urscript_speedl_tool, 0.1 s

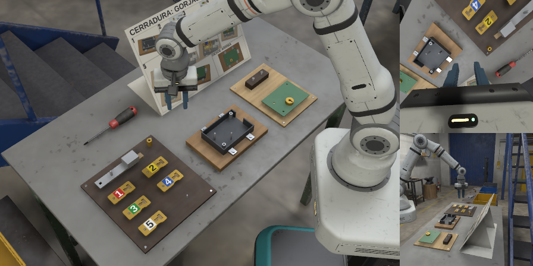R -61 931 843, 1 100 0, -100 1 -8, 32. Base. Camera 1124, 0 78 62, 100 0 0

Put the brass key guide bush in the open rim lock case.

speedl(in_tool([-0.004, 0.077, 0.078, 0.02, 0.00, 0.68]), a=5)
rq_move(181)
set_base([0.000, 0.000, 0.00])
